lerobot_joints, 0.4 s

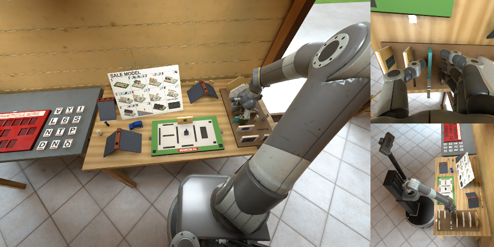R joints 40 31 25 111 -28 43 -23, 561 -158 109, 8 2 -100, 99 12 8, 31, tips 0 -28 176, 30 26 178, 0 26 178, -30 26 178. Torso joints 769. Base. Head 1 57. Camera 11 157 811, 55 1 -83, 2 -100 0
{"j1.pos": 39.5, "j2.pos": 31.4, "j3.pos": 25.1, "j4.pos": 110.9, "j5.pos": -28.2, "j6.pos": 43.3, "j7.pos": -23.1, "grip.pos": 20, "thumb_x.pos": 0.0, "thumb_y.pos": -28.2, "thumb_z.pos": 175.9, "index_x.pos": 30.3, "index_y.pos": 25.6, "index_z.pos": 177.8, "middle_x.pos": 0.0, "middle_y.pos": 26.2, "middle_z.pos": 178.5, "ring_x.pos": -30.3, "ring_y.pos": 25.6, "ring_z.pos": 177.8, "t1.pos": 768.9, "forward.pos": 0.0, "left.pos": 0.0, "turn_left.pos": 0.0, "pan.pos": 1.3, "tilt.pos": 56.6}

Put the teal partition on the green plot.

{"j1.pos": 42.3, "j2.pos": 33.7, "j3.pos": 25.1, "j4.pos": 108.7, "j5.pos": -29.7, "j6.pos": 43.5, "j7.pos": -25.2, "grip.pos": 21, "thumb_x.pos": 0.0, "thumb_y.pos": -28.1, "thumb_z.pos": 175.8, "index_x.pos": 30.3, "index_y.pos": 25.8, "index_z.pos": 177.7, "middle_x.pos": 0.0, "middle_y.pos": 26.3, "middle_z.pos": 178.4, "ring_x.pos": -30.3, "ring_y.pos": 25.7, "ring_z.pos": 177.7, "t1.pos": 767.7, "forward.pos": 0.0, "left.pos": 0.0, "turn_left.pos": 0.0, "pan.pos": 1.3, "tilt.pos": 56.6}
